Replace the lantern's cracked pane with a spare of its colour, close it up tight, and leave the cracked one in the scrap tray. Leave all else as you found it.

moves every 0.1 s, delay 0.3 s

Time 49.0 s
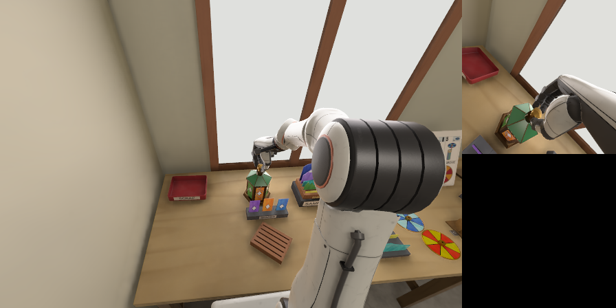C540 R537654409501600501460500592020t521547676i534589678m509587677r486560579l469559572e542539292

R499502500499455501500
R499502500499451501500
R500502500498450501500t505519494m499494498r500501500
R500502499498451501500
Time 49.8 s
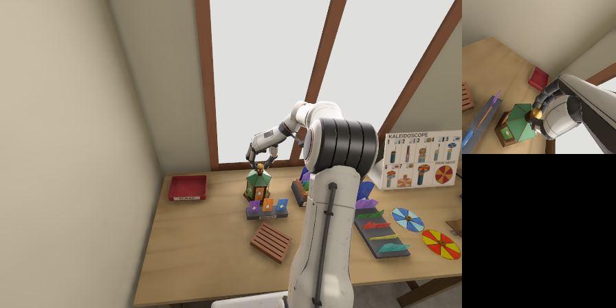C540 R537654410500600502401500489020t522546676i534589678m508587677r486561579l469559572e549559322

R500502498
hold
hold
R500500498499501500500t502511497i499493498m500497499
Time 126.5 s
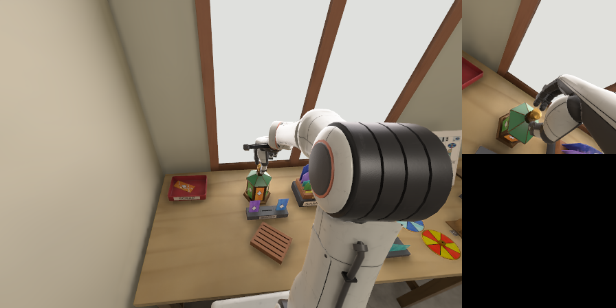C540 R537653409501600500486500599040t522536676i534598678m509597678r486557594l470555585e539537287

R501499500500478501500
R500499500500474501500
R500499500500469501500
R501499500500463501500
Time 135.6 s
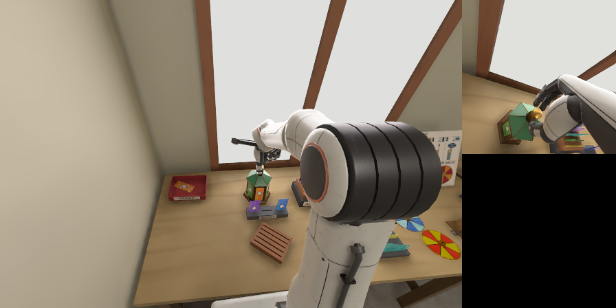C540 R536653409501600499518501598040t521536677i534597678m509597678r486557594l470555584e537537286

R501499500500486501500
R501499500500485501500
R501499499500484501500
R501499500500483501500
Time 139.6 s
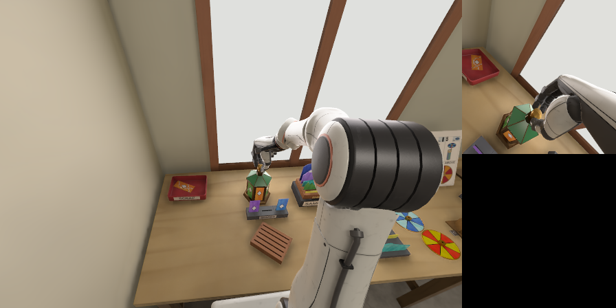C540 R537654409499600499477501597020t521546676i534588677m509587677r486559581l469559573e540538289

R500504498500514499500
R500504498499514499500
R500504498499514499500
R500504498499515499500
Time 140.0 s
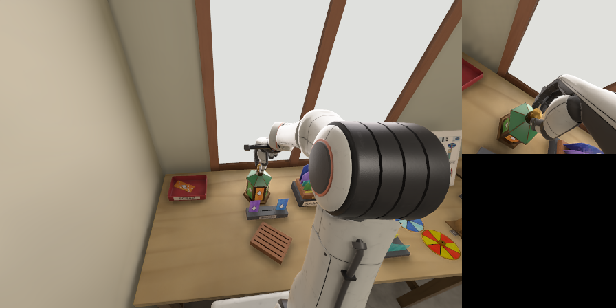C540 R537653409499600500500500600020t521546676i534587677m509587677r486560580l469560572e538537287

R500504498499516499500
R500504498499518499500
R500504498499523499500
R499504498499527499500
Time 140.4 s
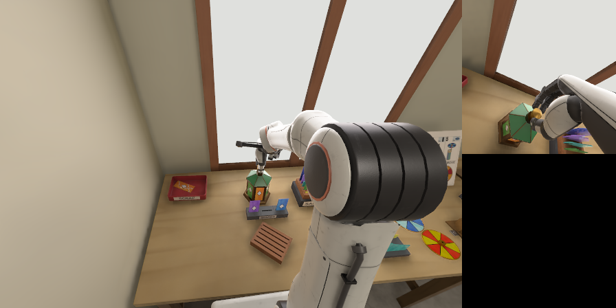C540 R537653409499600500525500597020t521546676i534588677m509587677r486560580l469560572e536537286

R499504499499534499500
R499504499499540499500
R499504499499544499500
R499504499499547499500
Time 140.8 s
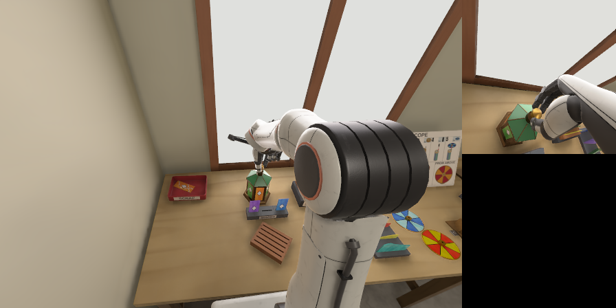C540 R536653409499600500556500583020t521546676i534588677m509587677r486560580l469560572e533539291

R499504499498549499500
R499504499498549500500
R499505500498549500500
R500504500498551500500
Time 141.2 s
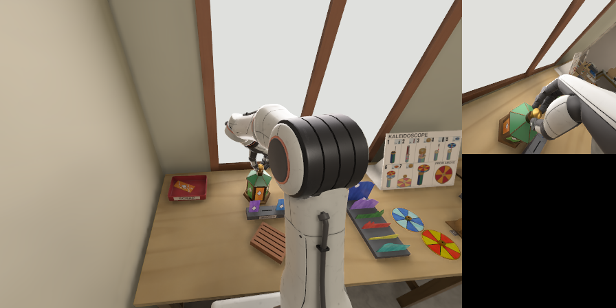C540 R537653410500600501598500520020t521546676i534588677m509587677r486560580l469560572e527546306

R500504499498551501500
R500504499498551501500
R500504499498544501500
R500504499499534501500
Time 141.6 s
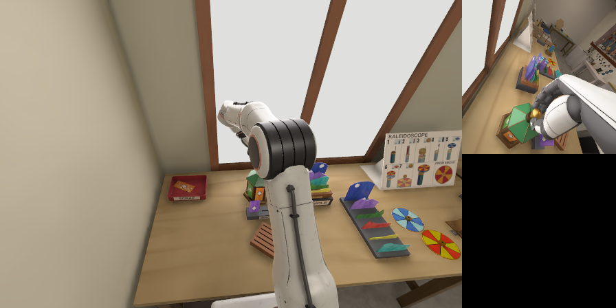C540 R537653410501600501585500447020t521546676i534588677m509587677r486560580l469560572e525561325

R500504499500522501500
hold
R499504499499502501500
hold
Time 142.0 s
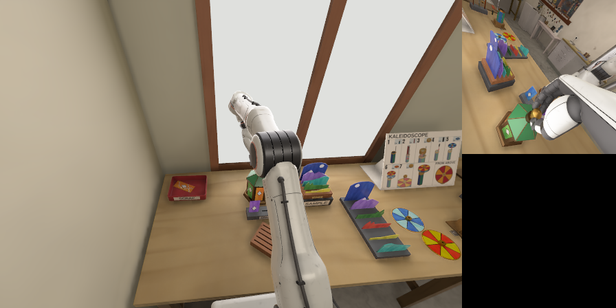C540 R537653410501600500547500412020t521546676i534588677m509587677r486560580l469560572e528573335

hold
R499502498500499501500t503518495m500492498r499501499
R499500498500498501500t501508498i499496499m500496499
R499499499500497501500t499500500i500501500m500501500r500499500
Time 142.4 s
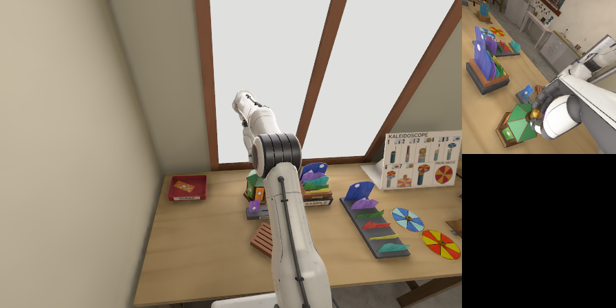C540 R537653410501600500545499411020t521546676i534588677m509587677r486560580l469560572e528574336

R499499499500497500500t499499500i500501500r501499500
R500499498500497500500t499498500i500501500m500502500
R500499498500494500500t500498500i500501500m500502500
R500499499500485500500t500497500i500504500m500504500
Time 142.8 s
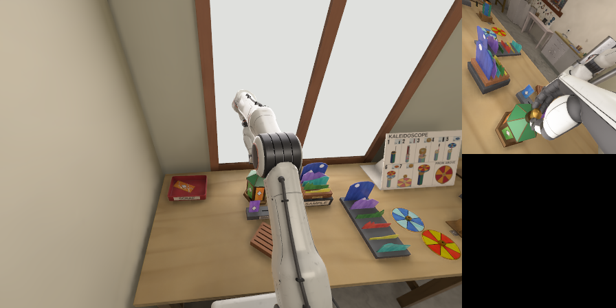C540 R537653410500600500548500412023t522545676i534589677m509589677r486560579l469560572e528573335

R500499499500475500500t500493500i499508500m500507500r500497504l501497504
R500499498500464500500r499498508l501497508
R500498498501454500500i499503500l500498505
R500498498501449500500r500499504l501499508
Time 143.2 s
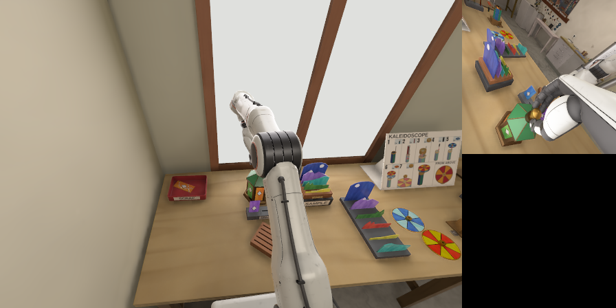C540 R537653410500600499566500425032t521540676i534594677m509593677r487559580l469559572e526568331

R500497497501449499500r500500503l501499506
R500498498501449499500r500500503
R501498498501451500500r500500503
R501498498501452500500r500500503l500500501
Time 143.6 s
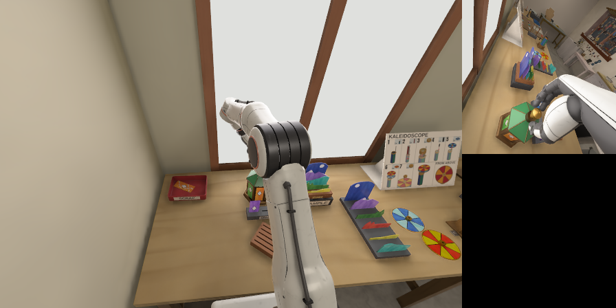C540 R537653410499600499598500479039t521536676i533597677m509597677r486557588l470556581e525552315

R501497498502453500500r500500503
R502497498502454500500
R502498498501457501500r500500502
R502498499501464501500
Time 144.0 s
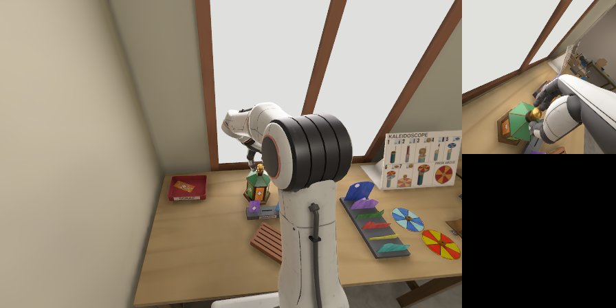C540 R536653409500600498582501558039t521536676i533597677m509597677r486557592l470556584e530541297

R502498499502471501500
R502498499502476501500
R502498499501480501500
R502499500501482500500
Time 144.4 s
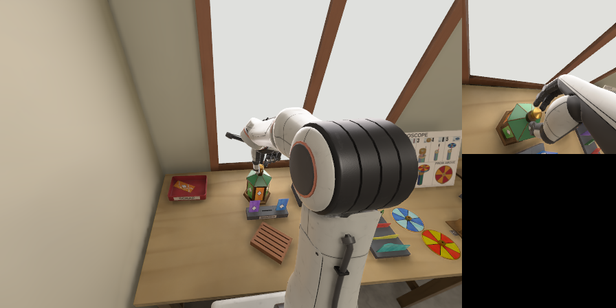C540 R536653409500600499538501592039t521536676i533597677m509597677r486557594l470556585e535538287

R502499500501484500500
R502499499500486501500
R501498499500486501500
R501499500500485501500
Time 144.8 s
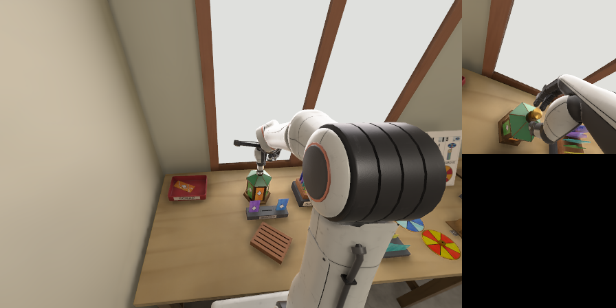C540 R536653409501600500511500599039t521536676i533597677m509597677r486557594l470556585e537537286

R501499500500485501500
R501499499500484501500
R501499499500483501500
R501499500500481501500
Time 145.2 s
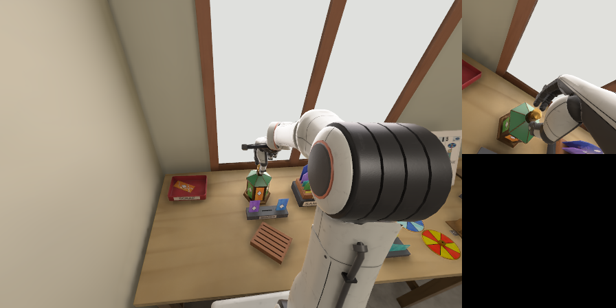C540 R537653409501600499489501599039t521536676i533597677m509597677r486557594l470556585e539537287

R501499500500477501500
R501498500501473501500
R501499500500469501500
R501499500500465501500
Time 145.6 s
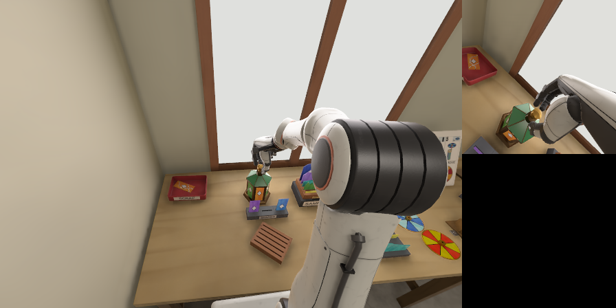C540 R537653409501600499465501594039t521536676i533597677m509597677r486557594l470556585e541539291

R501500500499460501500
R501500500499456501500
R501500500499453501500
R501500499498452501500
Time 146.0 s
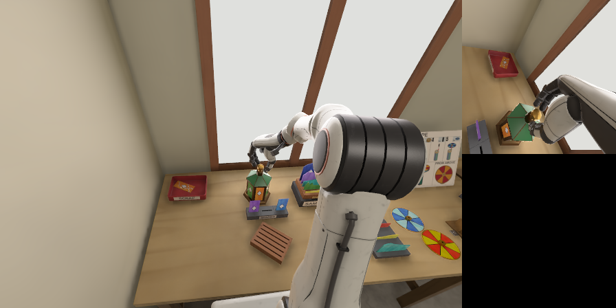C540 R537653409501600501419501559039t521536676i533597677m509597677r486557594l470556584e546544302

R501500499498453500500
R501501499498461500500
R500500499498472500500
R500500499497485499500
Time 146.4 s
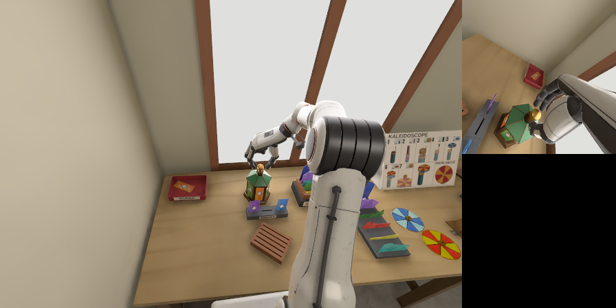C540 R537653409500600502400500500039t521536676i533597677m509597677r486557594l470556584e549556320

hold
hold
hold
R500499498500501500500t500502500i500499500m500498500
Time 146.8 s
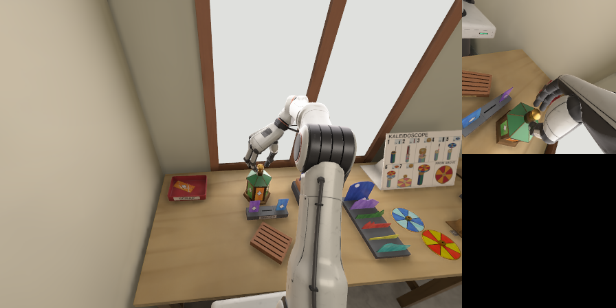C540 R537653410500600500406500465039t521536676i533597677m509597677r486557594l470556585e549563327

R500500498500502500500t500508500i500493500m500492500
R500499499500502500500t500511500i500490500m500489500
R501499499500504500500t500510500i500490500m500490500
R501500499500513500500t500498500i500497500m500496500
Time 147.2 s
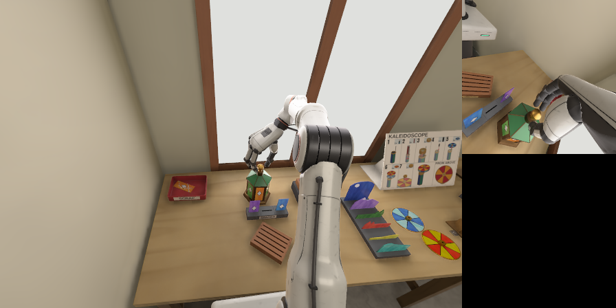C540 R537653409500600500406500467035t521539676i533595678m509594678r486557594l470556584e549563327

R501502498500524500500t501502499m500498499r500500499
R501503498501536500500t501511496i499497498m500495497r500501496l501500497
R501503498501545500500t502521494i499493497m499492496r500500496
R501503498501550500500t502521494i499492498m499491497r500500496l501501496
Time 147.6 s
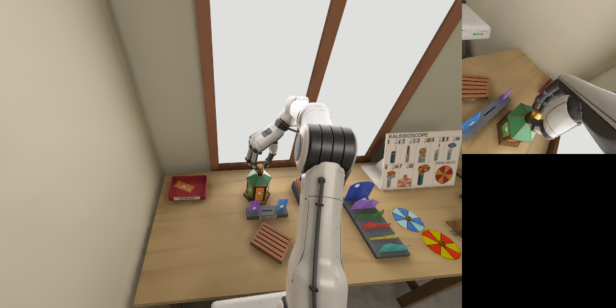C540 R537653409500600499402500480024t521542677i534588678m509587678r486557594l470556584e549559323

R501502498501550500500i499492498r500500496l501501496
R500502497501547500500r500500496
R500502497502543500500r499501496l500501497
R500502497501537499500r499501496l500501497
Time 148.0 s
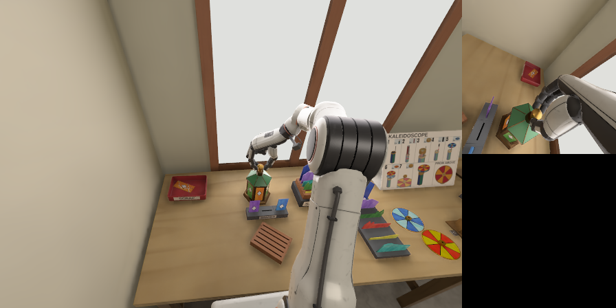C540 R537654410500600498411501546021t522545676i534588677m508587677r486557589l470556581e547546306

R499503497501530499500
R499503498500525499500m500491496r500501496l500501497
R500503497500522499500
R500503498500519499500r500501497l500501497
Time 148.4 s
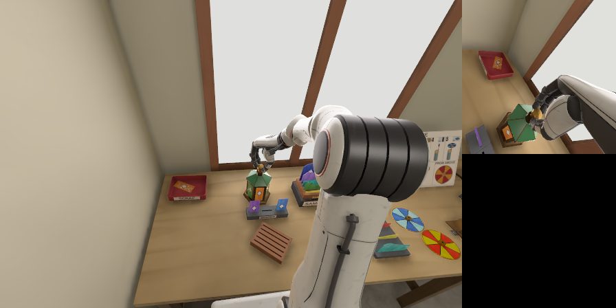C540 R537654409499600499453501588021t522545676i534588677m508587677r486558584l470558576e542539293

R500503498500517499500i498491497r500502498
R499503497500515499500
R500503498499514499500
R500503498499514499500r499502499
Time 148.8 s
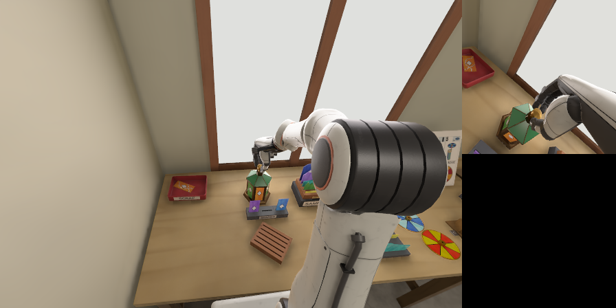C540 R537654409499600500484500599021t522546676i534588677m509587677r486559581l469559573e539538288

R500503498499514499500
R500504497500514499500
R500504498500515499500
R500503498499516499500
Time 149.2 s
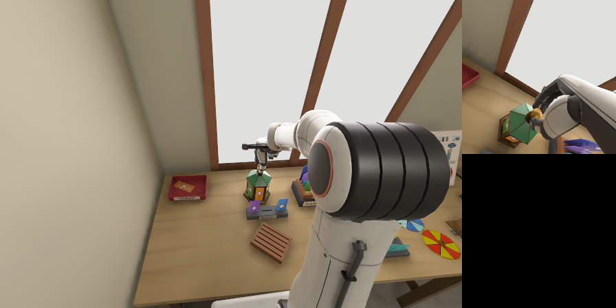C540 R537654409499600500508500600021t522546676i533588677m509587677r486561579l469559572e538537287

R500504498499518499500
R500504498499523499500
R500504498499527500500
R499504498499534500500
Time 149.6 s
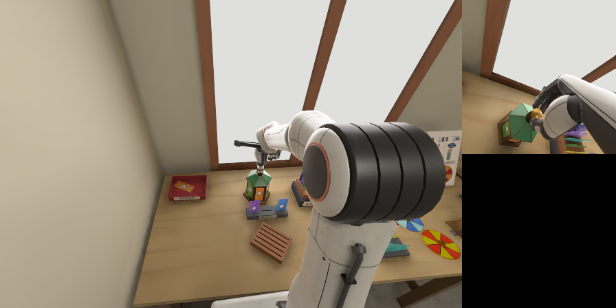C540 R536654409499600500528500596021t522546676i533588677m509587677r485561579l469559572e536537287

R499504498499541499500
R499504499498545499500
R499504499498547499500
R499504499498548499500
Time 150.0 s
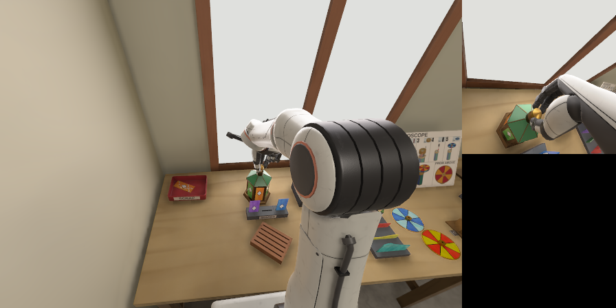C540 R536654409499600501573500568021t522546676i533588677m509587677r485561579l469559572e532540293

R499504499498550500500
R499504499498550500500
R500504499498550500500t500518494m500491497
R500504499498551501500
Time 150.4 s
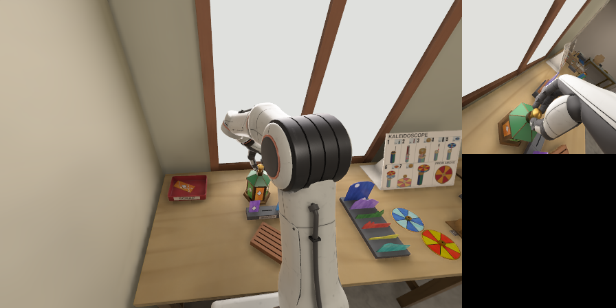C540 R537653410500600501599500511021t522546676i533588677m509587677r485561579l469559572e526549310

R500504499499551501500
R500504499499545501500
R500504499499535501500
R499504499499522502500
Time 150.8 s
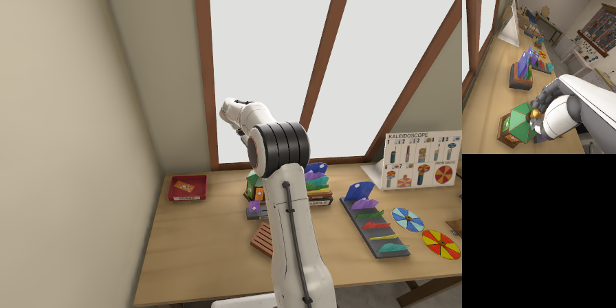C540 R537654410501600501574500432021t522546676i533588677m509587677r485561579l469559572e525565329

hold
R499504498499502501500
hold
hold
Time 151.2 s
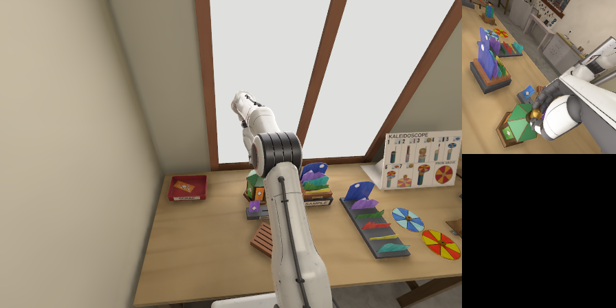C540 R537654410500600500546500411021t521546675i533588677m509587677r485561579l469559572e528573335

R499502498500499501500t500517495i499492498m500492497
R499500498500498500500t500508498i500496499m500496499
R499499499500497500500t500499500i500501500m499500500
R499498499500497500500m500501500
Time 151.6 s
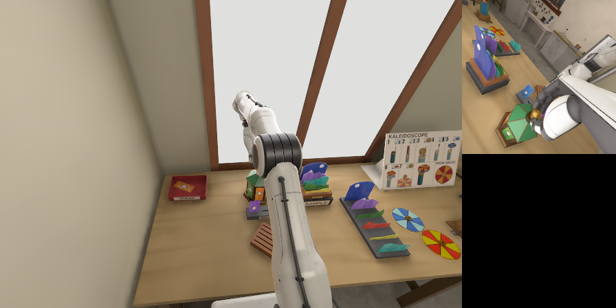C540 R537654410500600500546500411021t521545676i533588677m509587677r485561579l469559572e528573335

R499498498500497500500t499498500i499501500m500502500
R500499498500494500500t499498500i500502500m500502500
R500499499500485500500t499496500i500503500m500504500
R500499499500475500500t500494500i500507500m500507500r500498506l501498505
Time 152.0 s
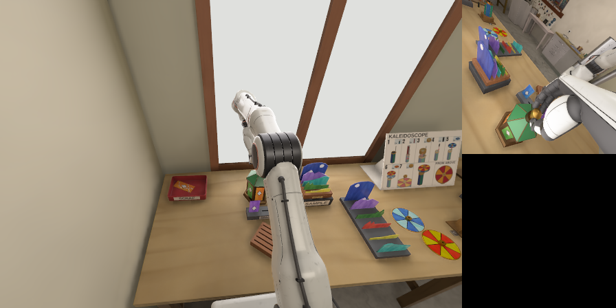C540 R537653410500600500549500413024t522544676i534590677m509588677r485561579l469559572e528572335

R499499498500464500500i500505500r500498505l500498504
R500499497501453500500t500496501r500497509l501497508
R500498497501450500500m500502501r500500506l500499505
R501497498501450500500i500500501r500500505l501500504
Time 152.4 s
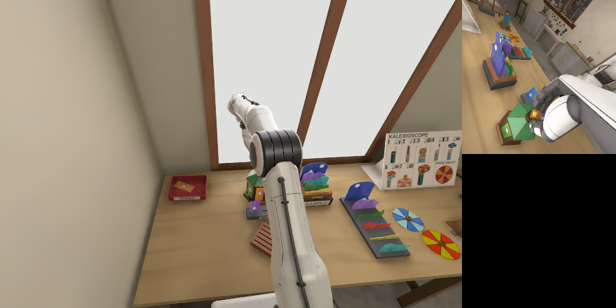C540 R537653410500600499572500430035t521539676i533595677m509594677r486560583l469558575e525565328

R501498499501450499500r500500503l501500502
R501498498501450499500r500500503l501500502
R500498498501452500500r500499502l500500502
R501498498502454500500r500499502l500500502
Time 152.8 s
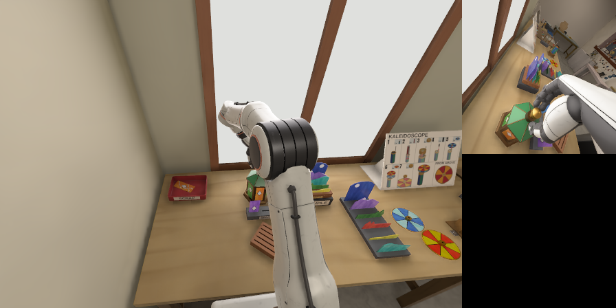C540 R537653410499600499600500498040t521536677i534597678m509597678r486559590l469556581e526549310

R502498498502456500500
R502498497501457501500r500499501l501499501
R502497498501464501500
R502498499502471501500
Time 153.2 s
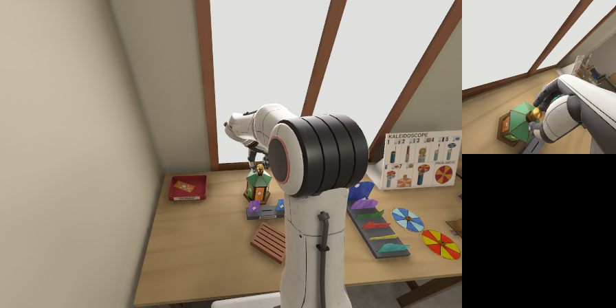C540 R536654409501600499576500565040t521536677i533597678m509597678r486558593l469556584e532540293

R501499499501475501500
R502498499501480501500
R502498500501483501500
R502499499501484501500
